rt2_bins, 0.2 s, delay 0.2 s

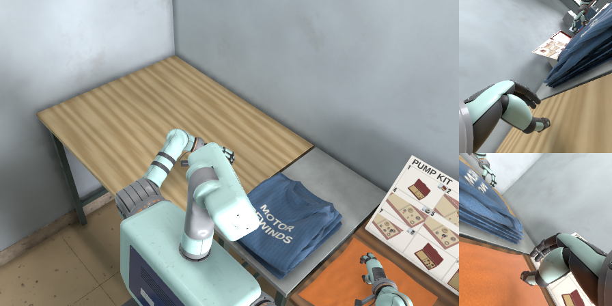R 518 -224 78, 35 35 -87, 62 61 50, 31, tips 13 17 104, 18 61 105, 4 61 106. L 516 383 62, 37 -37 -85, -60 60 -53, 30, tips 13 -18 105, 18 -60 105, 4 -61 105. Base. Camera -264 -387 1174, 52 50 -69, 73 -69 5

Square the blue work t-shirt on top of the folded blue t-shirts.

0 127 132 132 125 131 123 51 128 119 128 128 137 128 128 137 128 128 128 128 128 128 128 160 128 128 128 128 128 128 128 128 128 128 128 128
